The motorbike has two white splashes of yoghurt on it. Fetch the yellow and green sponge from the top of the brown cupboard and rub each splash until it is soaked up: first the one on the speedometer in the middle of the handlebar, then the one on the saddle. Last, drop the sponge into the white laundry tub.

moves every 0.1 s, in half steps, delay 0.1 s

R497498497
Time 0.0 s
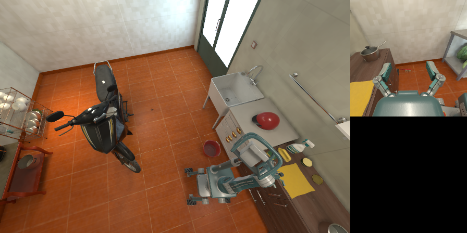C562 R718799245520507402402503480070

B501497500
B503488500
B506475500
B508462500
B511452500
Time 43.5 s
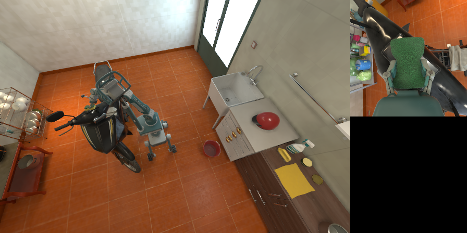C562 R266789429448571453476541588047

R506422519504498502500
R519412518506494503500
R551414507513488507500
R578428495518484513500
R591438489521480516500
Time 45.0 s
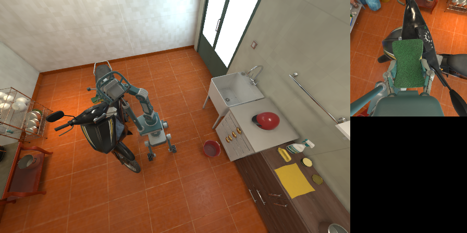C562 R307749428445574461442500581046

hold
hold
B504500500
B510499500
B518498500
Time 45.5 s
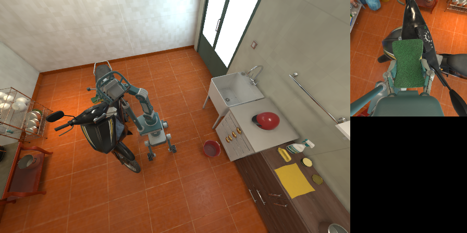C562 R307749429445574461442500581046

B525498499
B532498499
B538498499
B544497500
B550496499
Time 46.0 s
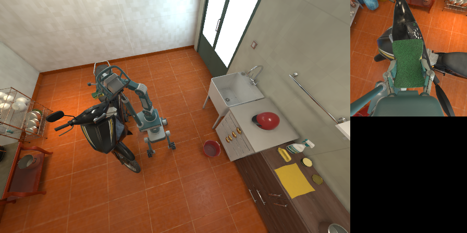C562 R303749445445574461442500582046

B555496499
B559496499
B563496499
B567496499
B569495499
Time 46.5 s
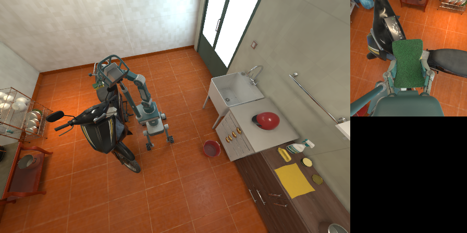C562 R295749476445574461443500582046

B570495499
B572495498
B572495498
B571495499
B569495499
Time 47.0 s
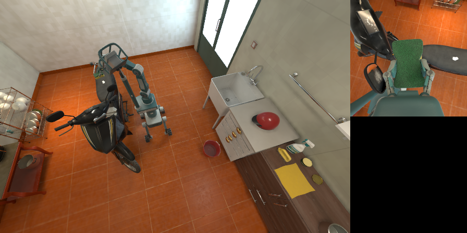C562 R285749515445574461443500582046

B567495499
B565496499
B561496499
B557496499
B553496499
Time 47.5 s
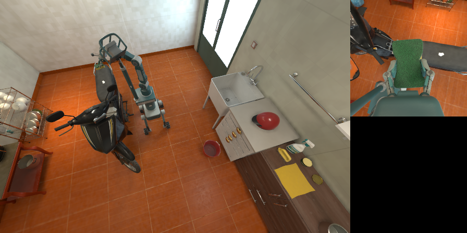C562 R276749550444574462443500582046

B548497499
B542497499
B535497499
B528498499
B522499500
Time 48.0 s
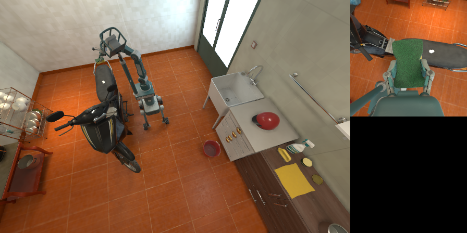C562 R271749573444574462443500582046

B516499500
B508499500
hold
hold
hold
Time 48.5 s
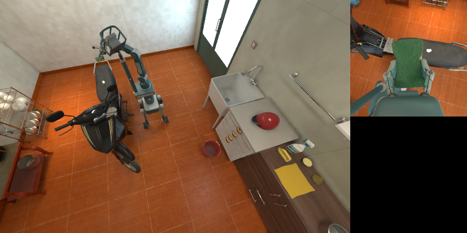C562 R269749578444574462443500583046

hold
R490518504501500501500
R477542508503502500500
R466564513504502502500
R459576514506502503500
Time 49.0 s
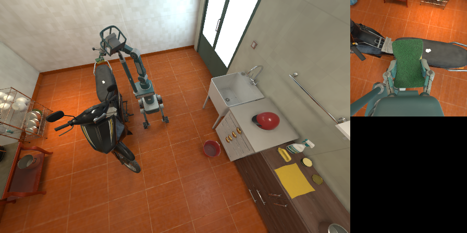C562 R266755579444574463444499583046

R453586517506504503500
R451588518507504502500
R451588518507504502500
R451588518506504503500
R451588518506504503500
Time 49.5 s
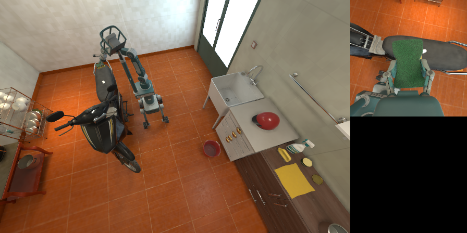C562 R252780584441575469447493584046

R451588518506504503500
R450588517506504503500
R450588517507504502500
R450588517507504502500
R451588518506504503500
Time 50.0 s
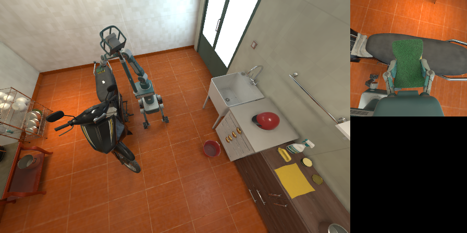C562 R237805589439576476450487586046

R451588518506504503500
R450588517506504503500
R451586515506504503500
R453588517506504503500
R457590516
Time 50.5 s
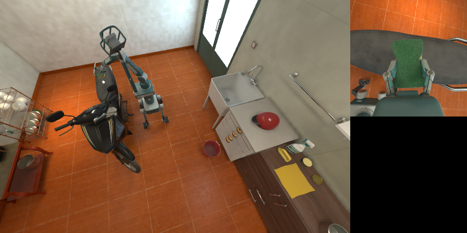C562 R223830594437576482453482587046

R460592513503502503500
R467592512
R474584508
R481570506
R486556505
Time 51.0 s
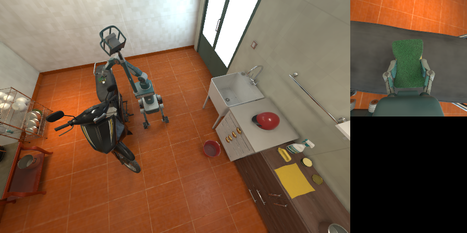C562 R213856597436575484454480587046

R491534503
R496520501
R500506500
hold
hold
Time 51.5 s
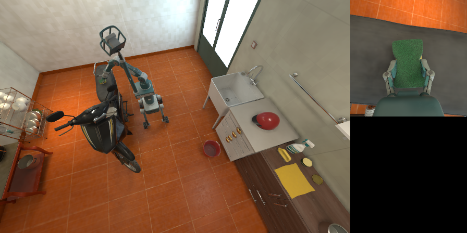C562 R211864598436575484455480587046

hold
hold
hold
R501496499
hold
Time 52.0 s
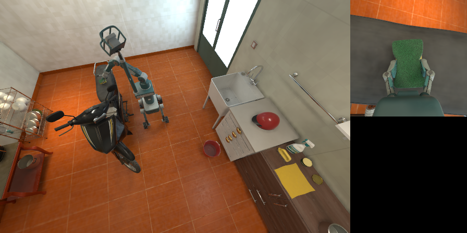C562 R211864598436575484455480587046

hold
R503498497
hold
hold
hold
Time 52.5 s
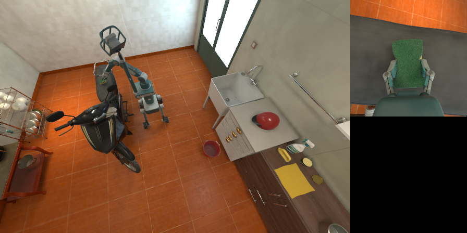C562 R211864598436575484455480587046

hold
R497498497
R486502494
R483508491
R492510494
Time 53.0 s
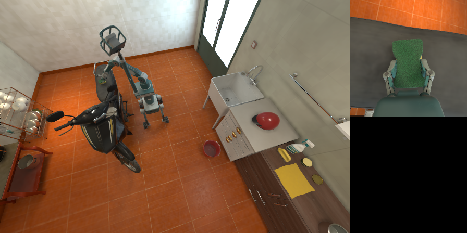C562 R208865597436575484454480587046

R503508500
R517506509
R528506515501500499500
R532504517
R528502515
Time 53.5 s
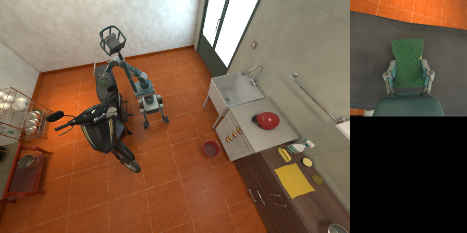C562 R211867599436575484454480587046

R518500508499500501500
R504500499498500504500
R487500493498500504500
R475500485
R468498481
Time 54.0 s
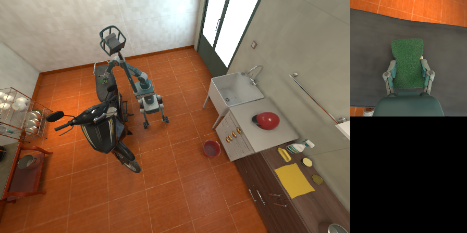C562 R211868599435574483455480587047

R471498481501500499500
R482500490504500493500
R499500499505502490500
R518498508505504490500
R533498515503502494500
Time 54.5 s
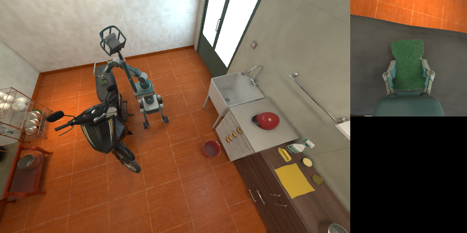C562 R207868597439578486455480587047

R545498521500500500500
R540498520494498505500
R526500514487498509500
R505500506483498508500
R482500495483498505500
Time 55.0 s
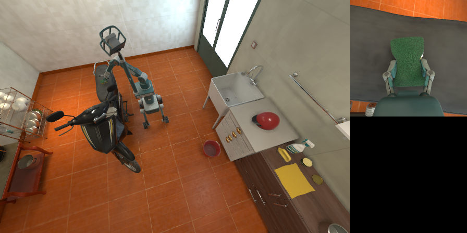C562 R214868601436575481455484588047

R467500485484498498500
R458498476487500493500
R464498473493502487500
R481500480500500486500
R502500490506500486500
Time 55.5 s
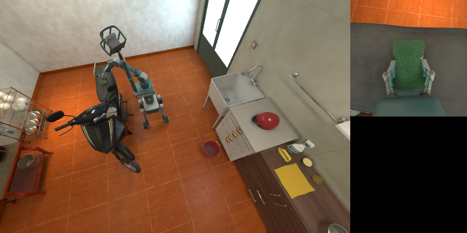C562 R206868597441576473454495589047

R525500501506500489500
R542500510504500496500
R553500513505500506500
R548498510507500513500
R531500504505498517500
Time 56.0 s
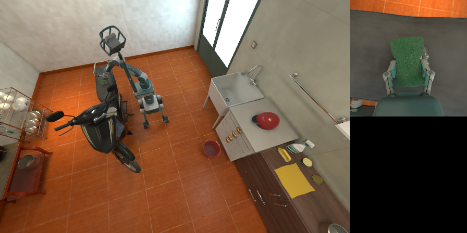C562 R214868598442579478454491588047

R507502496505498520500
R485502487506498519500
R468500478507498510500
R458498473506500500500
R462498478509502495500
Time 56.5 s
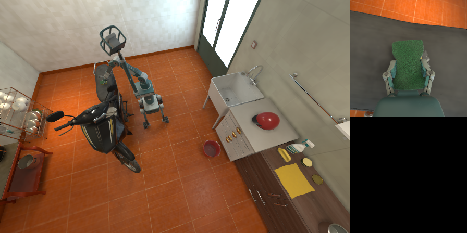C562 R211869595433572481454480587047

R478498485514504492500
R502500496519504494500
R524498508519504496500
R541500517516500502500
R553504521511496503500
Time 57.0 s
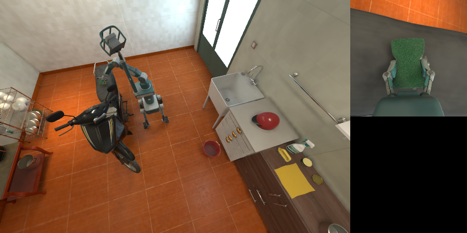C562 R210869594436577493456471585047

R550504521508492506500
R523496522501494516500
R497494517495498518500
R474496508494500514500
R461496496
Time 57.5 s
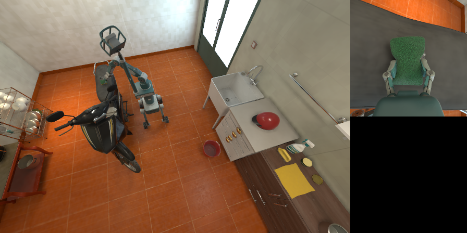C562 R215868598428569492456465583047

R454496489501502499500
R456490492500506494500
R463486499495510491500
R484488509488512487500
R519500526494504479500
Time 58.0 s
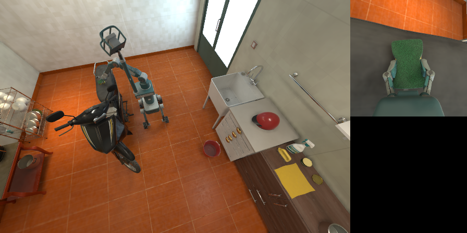C562 R204867597431572492458469586046

R543502537496496481500
R553502538493496490500
R544500527489496500500
R529500514488496508500
R507502502491498514500
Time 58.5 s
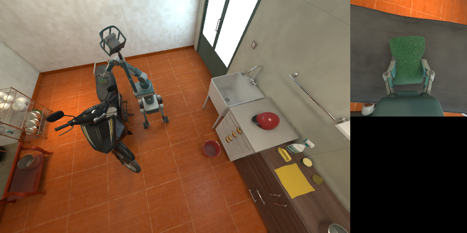C562 R212867604437576485454480587047

R483502491494498511500
R468502481
R460500478501500499500
R465498481504502493500
R481498488506502489500
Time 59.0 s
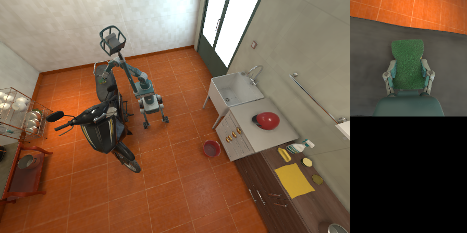C562 R206867601434573482454480587047

R500500497506502492500
R527500511501502499500
R535498514498500504500
R524500511
R511500503500500500500
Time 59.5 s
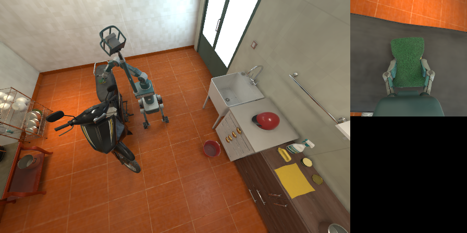C562 R208867602436575484455480587047

hold
hold
R509476497
R514450495499500499500
R529430508494504497500
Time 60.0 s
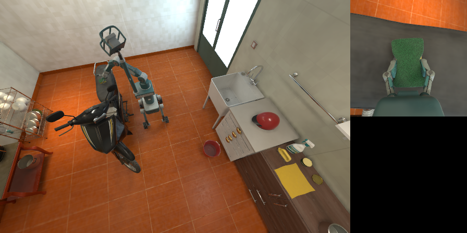C562 R209864602436575484455480587046

R547424524489506494500
R561422539485508492500
R568428546483510494500
R573434552485512495500
R578442553487514495500
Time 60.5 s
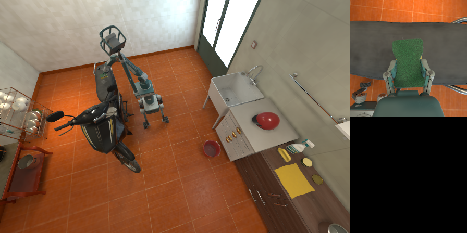C562 R223845611439576480461493592046

R583452556490516495500
R587462558493516496500
R590474558496518496500
R593482558499520499500
R593484558500520500500
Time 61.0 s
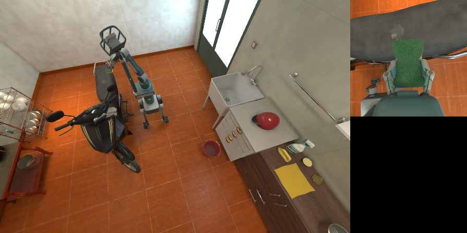C562 R245835626438577484475500597046

R592484559500520500500
R592486559500520497500
R594486560500520497500
R593484558501520499500
R592484559500518500500
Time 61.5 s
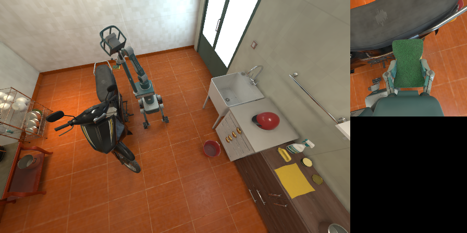C562 R270832643437578496494501600046

R592486559500518500500
R593486561501520499500
R593486558501520499500
R593486558500520497500
R592486559500520497500
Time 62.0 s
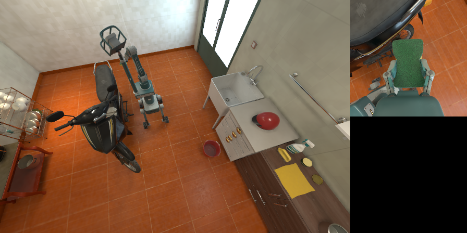C562 R295829659438578507512501599046

R592484559500522500500
R592486559500520500500
R593486561501520499500
R592486559501520499500
R593484558501520499500
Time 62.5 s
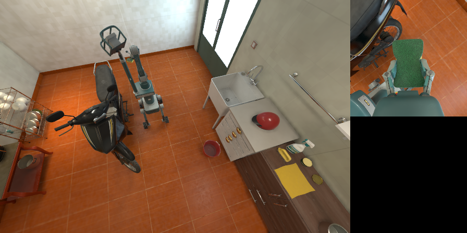C562 R319825676441578519530501595046

R592484559500520497500
R587486558500520497500
R579488552500518500500
R565488540500514500500
R547490530501510499500
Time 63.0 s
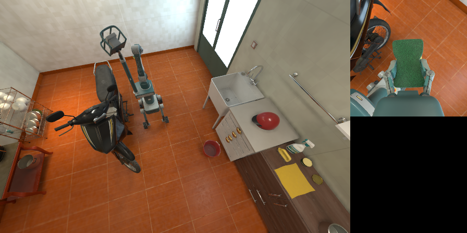C562 R342822691445579528547501589046

R532494519501506499500
R517496509
hold
hold
hold
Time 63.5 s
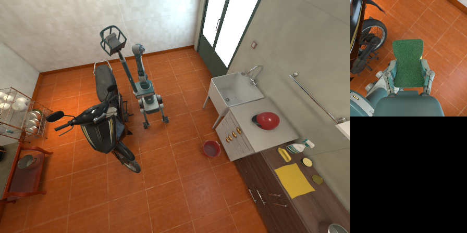C562 R348822695447579531550500587046

hold
hold
R499496499
hold
hold
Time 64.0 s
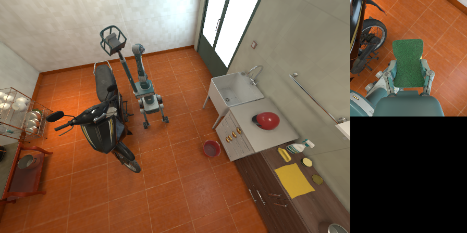C562 R347822695447579531550500587046

hold
B500499499
B501497495
B503495488
R504498499 B506492482
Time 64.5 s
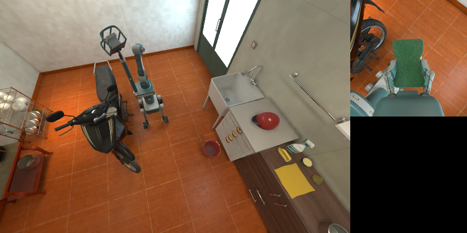C562 R349822696447579531551500586046

B508488476
B509485470
B510483464
B511481459
B513478453
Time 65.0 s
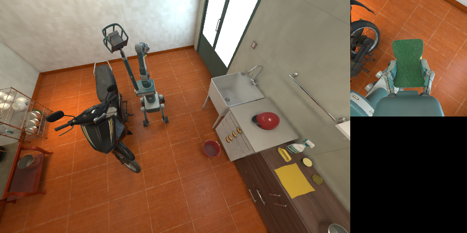C562 R369822705451579537560500580046

B515475448
B516473443
B516471439
B517469435
B519467431
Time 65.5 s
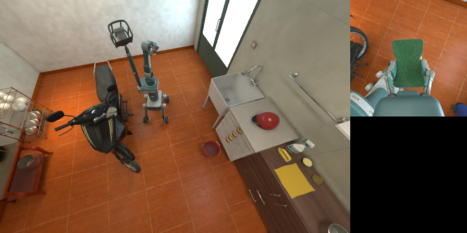C562 R409822717460579546575500566046

B520465428
B520463425
B520462421
B521461419
B522460418
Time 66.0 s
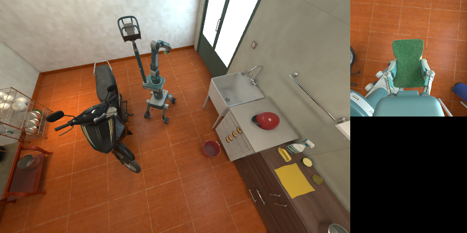C562 R465822720475579556591500542046

B522459416
B522459416
B522460416
B522460415
B522459414
